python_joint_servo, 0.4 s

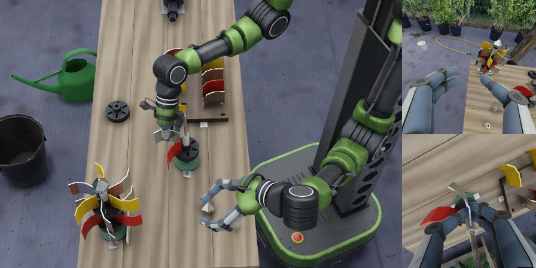R joints -12 14 83 21 -71 143, 562 -83 147, -12 -7 -99, -66 -74 13, 0, tips 0 -7 144, 12 7 146, -12 6 146. L joints 28 13 104 69 -104 47, 622 303 373, 78 -28 -56, -34 -94 0, 40, tips 0 29 145, 12 -28 147, -12 -28 147. Torso joints 790. Base. Camera 873 844 1543, -23 -52 -82, -91 41 -1
right.servo_j([-0.214, 0.239, 1.447, 0.369, -1.244, 2.496])
right.gripper.move(0.000)
right.move_thumb(0.000, -0.007, 0.144)
right.move_index(0.012, 0.007, 0.146)
right.move_middle(-0.012, 0.006, 0.146)
left.servo_j([0.496, 0.228, 1.822, 1.197, -1.822, 0.828])
left.gripper.move(0.040)
left.move_thumb(0.000, 0.029, 0.145)
left.move_index(0.012, -0.028, 0.147)
left.move_middle(-0.012, -0.028, 0.147)
torso.move(0.790)
base.move(0.000, 0.000, 0.000)

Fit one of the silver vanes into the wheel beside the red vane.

right.servo_j([-0.214, 0.238, 1.434, 0.370, -1.231, 2.491])
right.move_thumb(0.000, 0.016, 0.130)
right.move_index(0.012, -0.013, 0.135)
right.move_middle(-0.012, -0.017, 0.133)
left.move_thumb(0.000, 0.028, 0.145)
